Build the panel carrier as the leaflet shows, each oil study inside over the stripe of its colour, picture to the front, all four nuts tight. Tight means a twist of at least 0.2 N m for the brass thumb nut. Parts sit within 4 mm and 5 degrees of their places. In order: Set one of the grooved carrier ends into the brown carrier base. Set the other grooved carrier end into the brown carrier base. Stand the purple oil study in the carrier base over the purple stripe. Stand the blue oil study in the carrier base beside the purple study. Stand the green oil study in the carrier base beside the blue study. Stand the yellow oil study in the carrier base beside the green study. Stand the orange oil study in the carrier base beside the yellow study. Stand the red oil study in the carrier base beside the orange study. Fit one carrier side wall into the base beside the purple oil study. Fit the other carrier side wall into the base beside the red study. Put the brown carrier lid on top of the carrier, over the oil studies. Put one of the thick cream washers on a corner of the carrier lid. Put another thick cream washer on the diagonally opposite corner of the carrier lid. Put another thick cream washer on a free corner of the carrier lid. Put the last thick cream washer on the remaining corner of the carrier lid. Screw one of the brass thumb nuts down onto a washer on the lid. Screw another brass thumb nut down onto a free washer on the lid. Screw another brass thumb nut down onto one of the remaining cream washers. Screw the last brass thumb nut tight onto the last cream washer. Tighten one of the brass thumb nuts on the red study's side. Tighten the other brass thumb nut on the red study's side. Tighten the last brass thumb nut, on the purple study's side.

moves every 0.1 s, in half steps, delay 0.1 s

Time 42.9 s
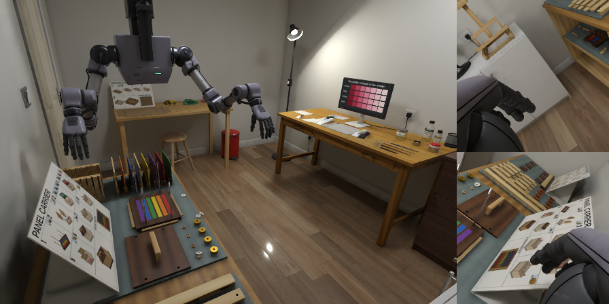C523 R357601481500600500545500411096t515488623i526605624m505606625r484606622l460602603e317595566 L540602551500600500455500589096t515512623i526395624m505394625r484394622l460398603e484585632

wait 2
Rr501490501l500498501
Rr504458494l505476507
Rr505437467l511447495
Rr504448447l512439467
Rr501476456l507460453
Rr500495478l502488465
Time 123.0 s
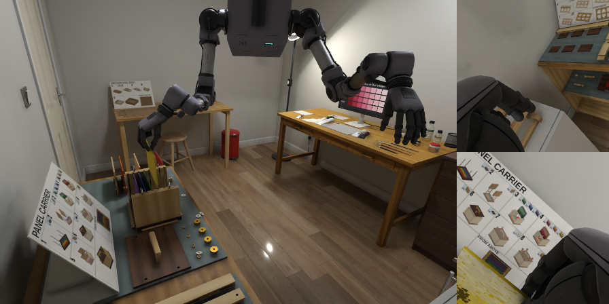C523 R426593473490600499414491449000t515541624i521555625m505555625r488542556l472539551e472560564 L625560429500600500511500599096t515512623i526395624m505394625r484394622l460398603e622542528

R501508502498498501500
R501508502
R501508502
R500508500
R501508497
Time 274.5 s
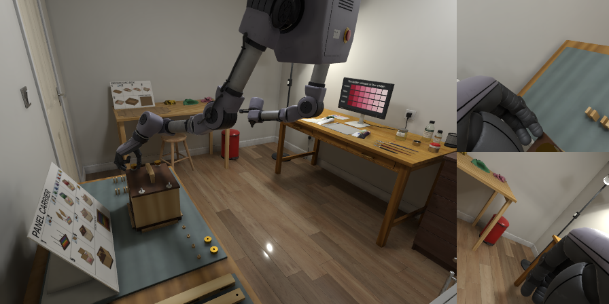C523 R539611618505595532508468594012t515534624i522560625m505561626r489540566l473538560e591561522 L398621486500600500599500516039t516485625i522431625m505431625r489460566l473462559e493555454

L476498495t498494499
L478498505t500493500
L481498515t502493500
L484498525t504493500
L492498532t507493500
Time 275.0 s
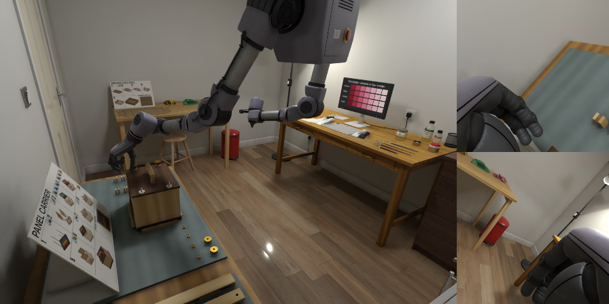C523 R539611618505595532508468594012t515534624i522560625m505561626r489540566l473538560e591561522 L392621485501600499599500515034t508480624i522431625m505431625r489460566l473462559e489553456

L504500537t509496500
L518504531t509501501
L524506519t506505501
L528506505t503507502
L529506495t500508502
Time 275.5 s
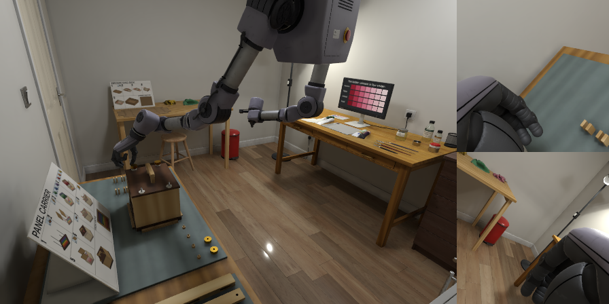C523 R539611618505595532508468594012t515534624i522560625m505561626r489540566l473538560e591561522 L394621492500600500599500515025t519471623i522431625m505431625r489460566l473462559e488552460

L522502486t498507501
L516502480t496507500
L508502482t495505500
L503502489t494502500
L500500496t494499500
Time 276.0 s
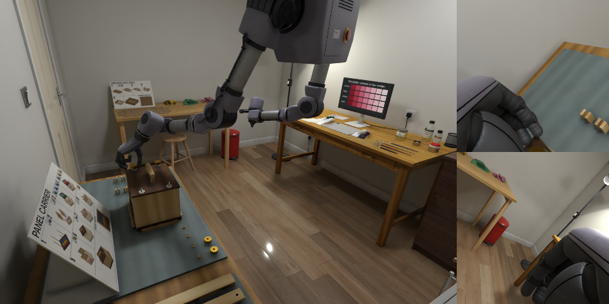C523 R539611618505595532508468594012t515534624i522560625m505561626r489540566l473538560e591561522 L398621489500600500599500516037t518483625i522431625m505431625r489460566l473462559e493555456

Lt495496499
L499500498t497495499
L496500489t499495499
L493500479t500494499
L486500478t501493499
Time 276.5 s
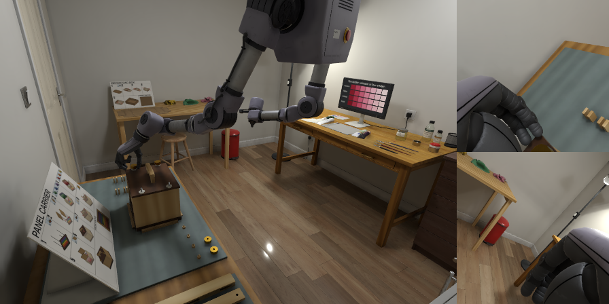C523 R539611618505595532508468594012t515534624i522560625m505561626r489540566l473538560e591561522 L398621488501600500599500516037t513483625i522431625m505431625r489460566l473462559e493555455

L480498484t501492499
L475496496t502492500
L476498506t503493500
L479498516t504494500
L484498525t505496500
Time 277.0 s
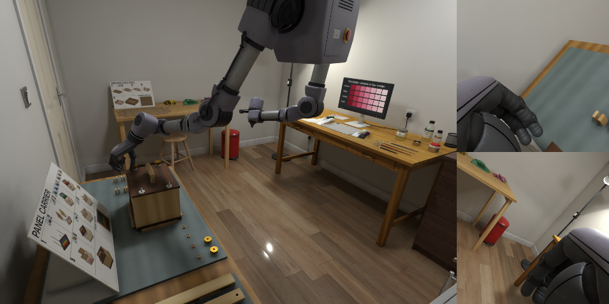C523 R539611618505595532508468594012t515534624i522560625m505561626r489540566l473538560e591561522 L393621485501600499599500515030t511476624i522431625m505431625r489460566l473462559e489553455

L493498533t506498500
L505502534t506502500
L515504526t505505501
L523504517t503508501
L526504506t501509501
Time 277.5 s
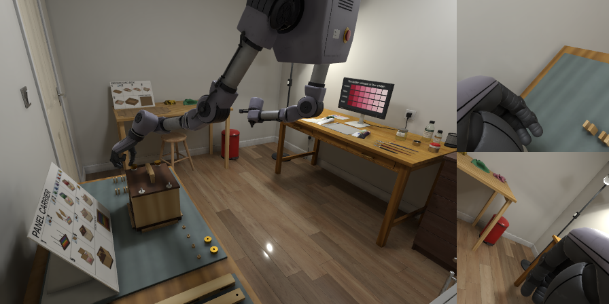C523 R539611618505595532508468594012t515534624i522560625m505561626r489540566l473538560e591561522 L393621492500600500599500515024t518470623i522431625m505431625r489460566l473462559e487551460

L528504496t499509501
L522502486t497508501
L516502480t496506501
L508500482t494504501
Lt494501500
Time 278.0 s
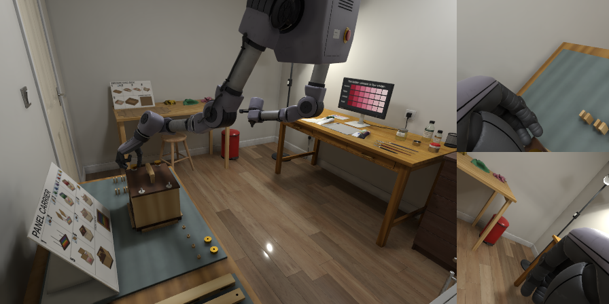C523 R539611618505595532508468594012t515534624i522560625m505561626r489540566l473538560e591561522 L398621490500600500599500516036t519482625i522431625m505431625r489460566l473462559e493555457

Lt495498500
L498500501t498497499
Lt499496499
L497500490t500495499
L493500479t500494499
L487500477t500493499
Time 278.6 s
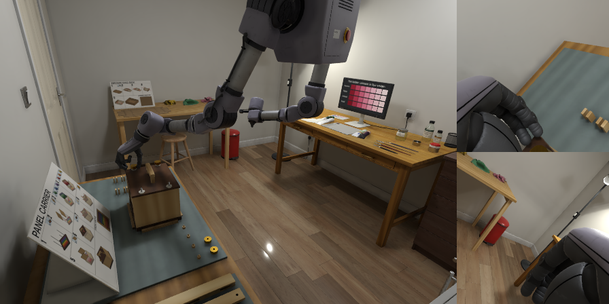C523 R539611618505595532508468594012t515534624i522560625m505561626r489540566l473538560e591561522 L398621488500600500599500516037t513483625i522431625m505431625r489460566l473462559e493555455

L479498482t501492499
L474498494t501491499
L473498506t503491500
L477496517t504491500
L482496526
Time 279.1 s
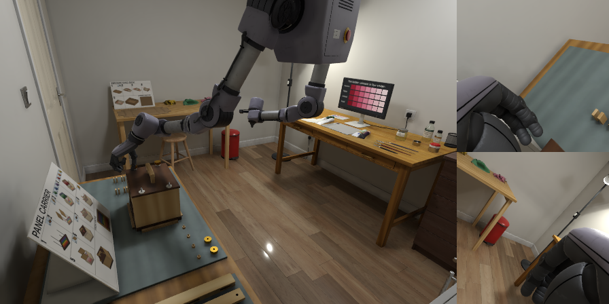C523 R539611618505595532508468594012t515534624i522560625m505561626r489540566l473538560e591561522 L394622485501600499599499515033t511478624i522431625m505431625r489460566l473462559e489553455

L492498534t506496500
L503502535t506501500
L515504526t505505501
L522504515t503507501
L525502504t501507501
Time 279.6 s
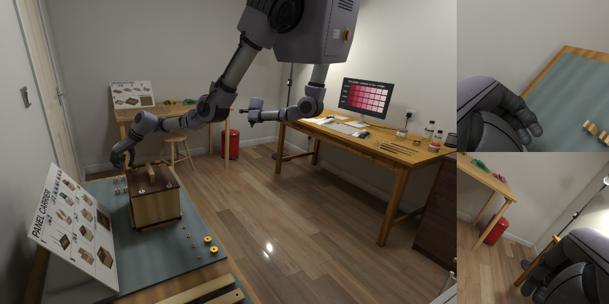C523 R539611618505595532508468594012t515534624i522560625m505561626r489540566l473538560e591561522 L392621492500600500599500515024t517470624i522431625m505431625r489460566l473462559e487551461

L525502495t499508501
L522502486t497509501
L516502480t495508501
L508502482t494507500
Lt493503500
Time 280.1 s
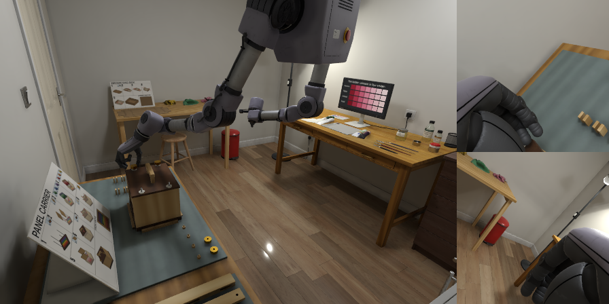C523 R539610618505595532508468594012t515534624i522560625m505561626r489540566l473538560e591561522 L398621491500600500599500516033t520479625i522431625m505431625r489460566l473462559e493554457

L498498497t495499499
Lt497497500
Lt499496500
L503498501500502500500t500495500
L508498502500506500500t501495499
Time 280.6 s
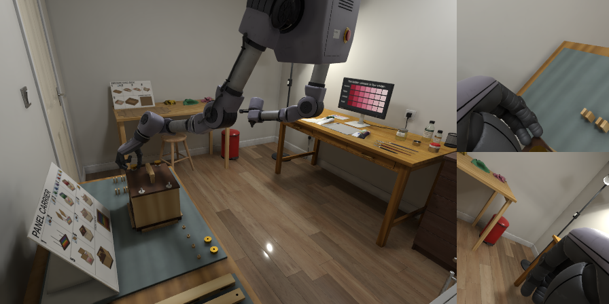C523 R539611618505595532508468594012t515534624i522560625m505561626r489540566l473538560e591561522 L398622489500600500599500516037t513483625i522431625m505431625r489460566l473462559e493555456

L512498500500506500500t501494499
L512498500500506500500
L508498502500498500500t501499500
L504500503500480500500t501499501
L501500502500462500500
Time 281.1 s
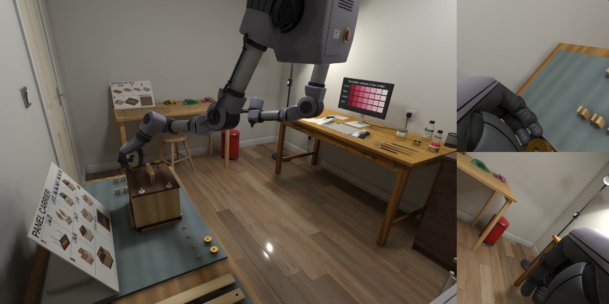C523 R539611618505595532508468594012t515534624i522560625m505561626r489540566l473538560e591561522 L401621489500600500599500513031t514477624i522431625m505431625r489460566l473462559e496556455

L500500500500444500500t501499500
L498500501500432500500
L499500503500426500500
L498498501500426500500
L498500501499428498500
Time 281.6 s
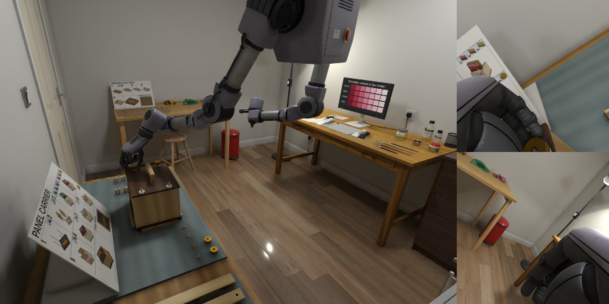C523 R539611618505595532508468594012t515534624i522560625m505561626r489540566l473538560e591561522 L401621490500600501579499562030t515476624i522431625m505431625r489460566l473462559e490551467

L498498501497442499500
L498496501498470501500
L502500499
hold
Li500502500
